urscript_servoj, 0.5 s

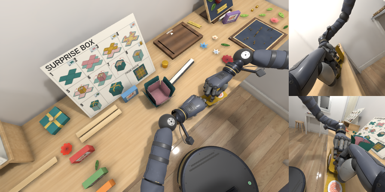R joints 61 37 -80 83 132 -59 -57, 462 -38 24, -40 37 -84, 14 93 34, 0, tips 21 44 80, 17 48 125, 6 44 74, -10 40 66, -22 38 60. L joints 32 40 -54 98 119 -41 -76, 457 14 8, 6 -62 -78, -8 78 -62, 0, tips 21 -44 81, 17 -51 125, 6 -43 75, -10 -40 66, -23 -39 60. Torso joints 636. Base. Camera 361 328 653, 39 -14 -91, -45 -89 -6
servoj([1.0703, 0.6489, -1.3907, 1.4403, 2.3025, -1.0319, -0.9901]) # right
rq_move(255) # right
set_thumb([0.021, 0.044, 0.080]) # right
set_index([0.017, 0.048, 0.125]) # right
set_middle([0.006, 0.044, 0.074]) # right
set_ring([-0.010, 0.040, 0.066]) # right
set_little([-0.022, 0.038, 0.060]) # right
servoj([0.5597, 0.6908, -0.9344, 1.7024, 2.0686, -0.7239, -1.3269]) # left
rq_move(255) # left
set_thumb([0.021, -0.044, 0.081]) # left
set_index([0.017, -0.051, 0.125]) # left
set_middle([0.006, -0.043, 0.075]) # left
set_ring([-0.010, -0.040, 0.066]) # left
set_little([-0.023, -0.039, 0.060]) # left
set_torso([0.636])
set_base([0.000, 0.000, 0.0000])

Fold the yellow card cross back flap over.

servoj([1.1376, 0.7679, -1.4070, 1.5702, 2.1993, -0.9984, -0.8953]) # right
set_index([0.017, 0.047, 0.125]) # right
set_middle([0.006, 0.044, 0.075]) # right
servoj([0.5574, 0.6856, -0.9385, 1.6873, 2.0642, -0.7265, -1.3336]) # left
set_thumb([0.021, -0.045, 0.081]) # left
set_index([0.017, -0.049, 0.124]) # left
set_middle([0.006, -0.043, 0.074]) # left
set_little([-0.022, -0.038, 0.060]) # left
set_base([0.000, 0.000, 0.0001])
